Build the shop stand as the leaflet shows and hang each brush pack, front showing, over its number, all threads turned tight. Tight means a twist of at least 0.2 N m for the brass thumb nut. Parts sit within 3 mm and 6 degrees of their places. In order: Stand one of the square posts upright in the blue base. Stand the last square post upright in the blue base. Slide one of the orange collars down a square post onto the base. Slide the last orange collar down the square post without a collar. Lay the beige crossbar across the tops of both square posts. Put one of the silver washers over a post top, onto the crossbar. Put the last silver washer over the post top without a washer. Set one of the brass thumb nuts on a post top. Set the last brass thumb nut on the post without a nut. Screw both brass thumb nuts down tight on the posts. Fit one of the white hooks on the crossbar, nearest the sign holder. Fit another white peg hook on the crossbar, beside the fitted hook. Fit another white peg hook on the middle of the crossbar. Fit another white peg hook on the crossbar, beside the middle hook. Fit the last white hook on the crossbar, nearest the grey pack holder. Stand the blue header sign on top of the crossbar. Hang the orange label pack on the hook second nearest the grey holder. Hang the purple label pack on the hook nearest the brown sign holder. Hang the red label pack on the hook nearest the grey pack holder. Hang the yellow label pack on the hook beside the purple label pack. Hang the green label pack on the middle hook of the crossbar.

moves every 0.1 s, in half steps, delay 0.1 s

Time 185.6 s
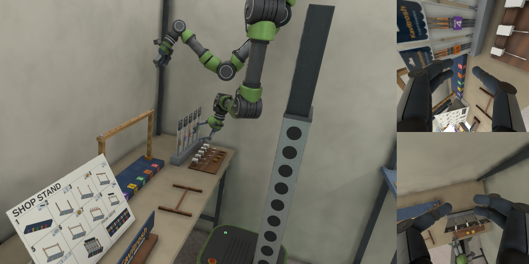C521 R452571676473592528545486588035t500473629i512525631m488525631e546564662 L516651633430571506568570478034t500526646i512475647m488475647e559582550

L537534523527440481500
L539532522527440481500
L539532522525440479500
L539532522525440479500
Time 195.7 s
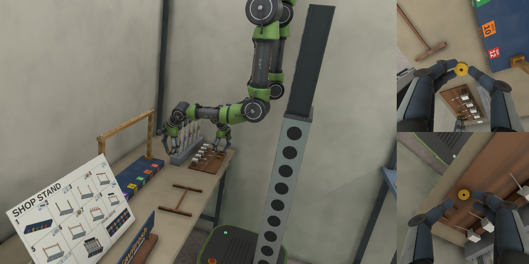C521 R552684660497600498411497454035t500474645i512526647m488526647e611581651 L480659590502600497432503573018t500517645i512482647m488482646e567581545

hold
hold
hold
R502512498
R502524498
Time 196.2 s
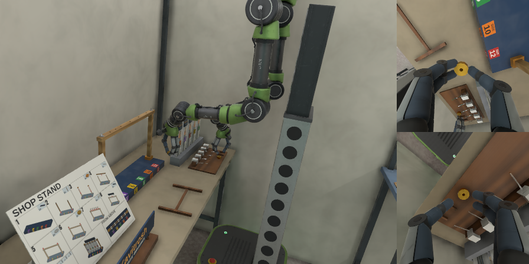C521 R552684660497600498411497454035t500474645i512526647m488526647e610581650 L480659590502600497432503573018t500517645i512482647m488482646e567581545

R502532498
R500532498
R502532500 Lt500491497i500510497
R502530500
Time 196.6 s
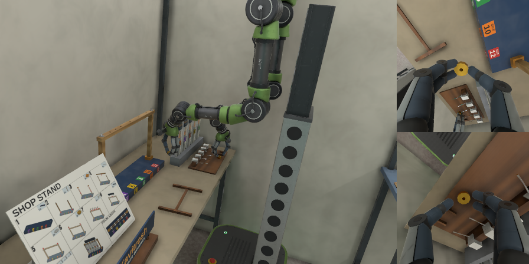C521 R552689660497600498411497454035t500474645i512526647m488526647e608581651 L480659590502600497432503573018t500517645i512482647m488482646e567581545

R502520500
hold
R502502498
Rt500503501i500496500m500495500
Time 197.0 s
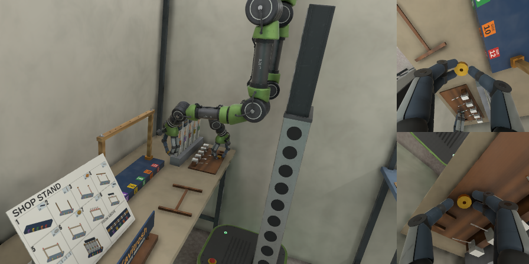C521 R552692660497600498411497454035t500474645i512526647m488526647e605581651 L480659590502600497432503573018t500517645i512483647m488482646e567581545

Rt500511501i500489500m500488500
Rt500501500i500498500m500498500
Rt500506499i500495499m500495499
Rt500510496i500492497m500492497
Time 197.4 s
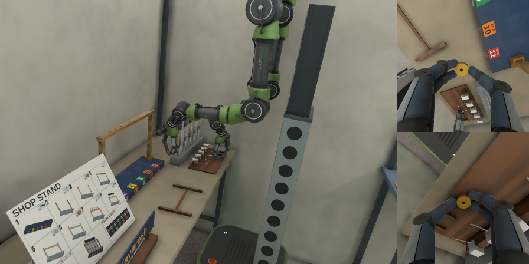C521 R552692660497600498411497454024t500479646i512520647m488520647e605581651 L480659590502600497432503573018t500517645i512483647m488482646e567581545

Rt500513496i500489497m500489497
hold
Rt500509497
R502498500
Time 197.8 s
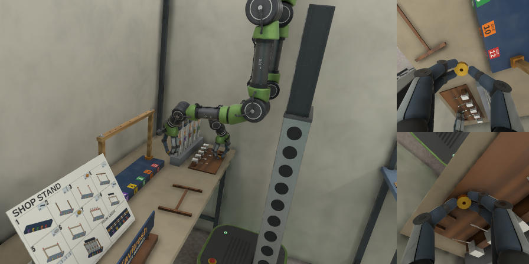C521 R552693660497600498411497454018t500482644i512517646m488517646e605581651 L480659590502600497432503573018t500517645i512483647m488482646e567581545

R502486500
R502474500
R502466500
R502466498
R502476498
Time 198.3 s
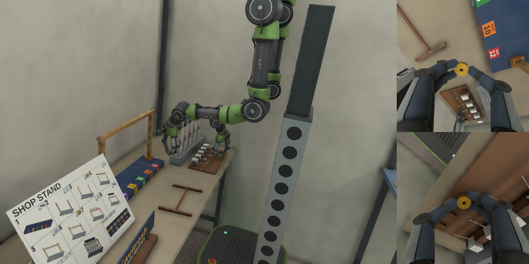C521 R552689660497600498411497454018t500482644i512517646m488517646e607581651 L480659590502600497432503573018t500517645i512483647m488482646e567581545

hold
R500496500
R500498500
hold
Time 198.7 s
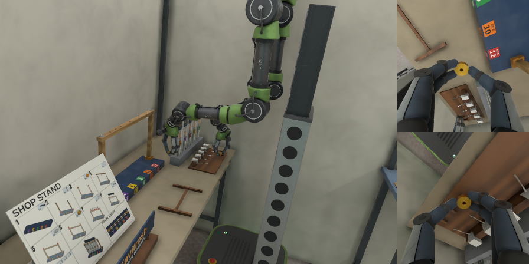C521 R552686660497600498411497454018t500482644i512517646m488517646e609581651 L480659590502600497432503573018t500517645i512483647m488482646e567581545

hold
L492486487500496500500
L480472473500490500500
L464452457500484502500
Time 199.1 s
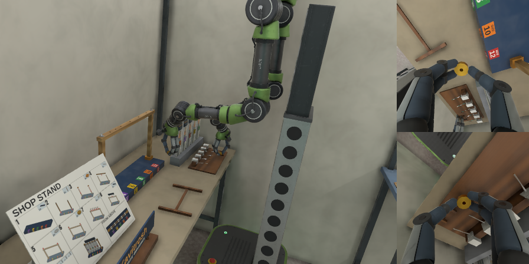C521 R552686660497600498411497454018t500482644i512517646m488517646e609581651 L479658590502600497431503572018t500517645i512483647m488482646e567581545

L451438443500478502500
L441422429500474502500
L435414418500472502500
L431406414500470502500
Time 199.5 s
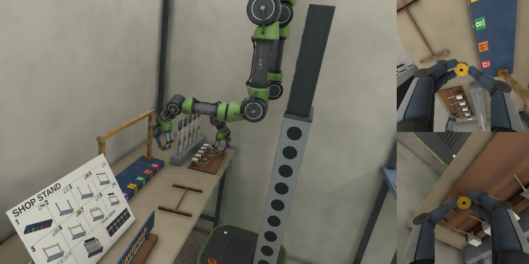C521 R552686660497600498411497454018t500482644i512517646m488517646e609581651 L470648580501600497422503563018t500517645i512483647m488482646e566581546

L431404412500470502500
L431404412500470502500
L429406412500470502500
L427410411500470502500
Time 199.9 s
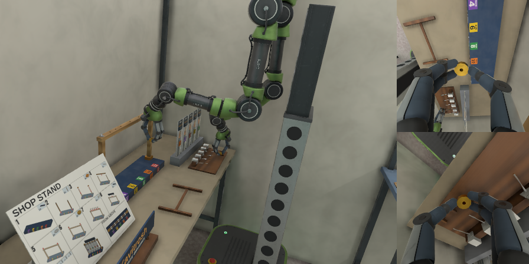C521 R552686660497600498411497454018t500482644i512517646m488517646e609581651 L458632565501600498412501548018t500517645i512483647m488482646e560582548

L424412411500470502500
L415418412500470502500
L409426413500470502500
L401436414500468500500
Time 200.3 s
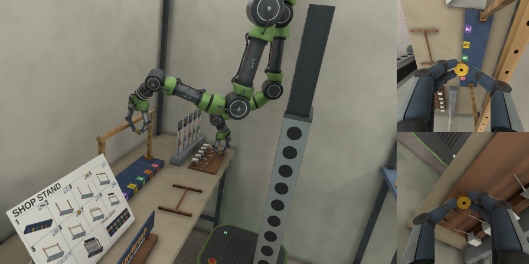C521 R552686660497600498411497454018t500482644i512517646m488517646e609581651 L444617550500600499405500532018t500517645i512483647m488482646e547581548

L396446417500468498500
L398456419500468498500
L403466424500470498500
L418474436500474498500
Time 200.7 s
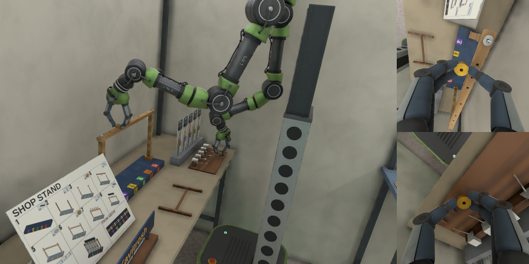C521 R552686660497600498411497454018t500482644i512517646m488517646e609581651 L426609535501600500401502513018t500517645i512483647m488482646e528576544

L436482449500480498500
L458498466498486498500
L476512481498490500500
L491516493
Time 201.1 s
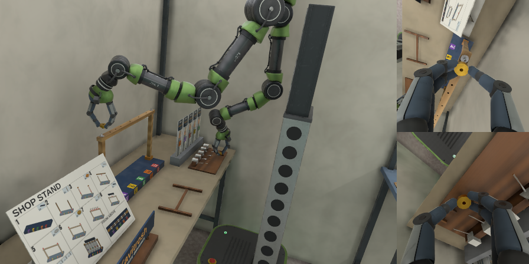C521 R552686660497600498411497454018t500482644i512517646m488517646e609581651 L415607527504600500400504502018t500517645i512483647m488482646e515570540

hold
hold
hold
hold
hold
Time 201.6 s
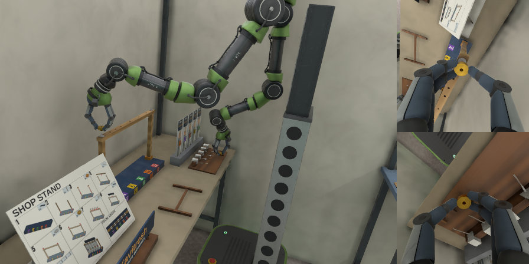C521 R552686660497600498411497454018t500482644i512517646m488517646e609581651 L414609526503600500400503500018t500517645i512483647m488482646e514570540

hold
L504496503
hold
hold
L504498503
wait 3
L502506498502500500500
L503514494502500498500
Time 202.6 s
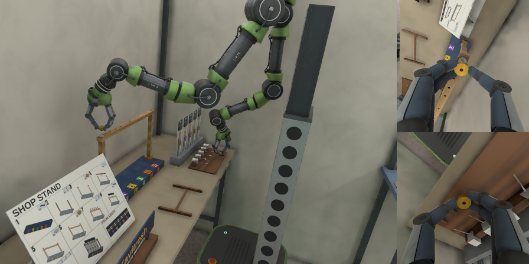C521 R552686660497600498411497454018t500482644i512517646m488517646e609581651 L415609526503600500400503500018t500517645i512483647m488482646e514570540

L503514494
L503508496
L502502500
L502502502
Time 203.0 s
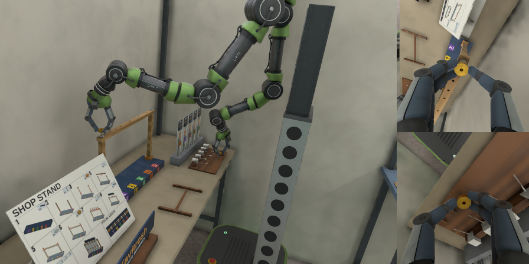C521 R552686660497600498411497454018t500482644i512517646m488517646e609581651 L415611526504600501400504500018t500517645i512483647m488482646e514570540

L503502505
L503504505
L504510503
L502512500
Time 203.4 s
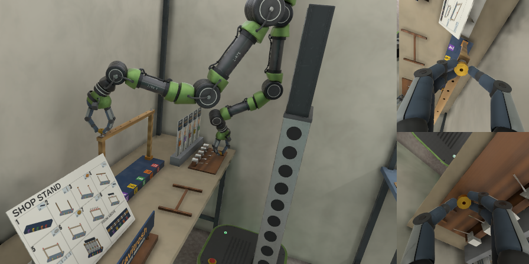C521 R552686660497600498411497454018t500482644i512517646m488517646e609581651 L415612526504600501400504500018t500517645i512483647m488482646e514570540

L502510500
hold
hold
hold
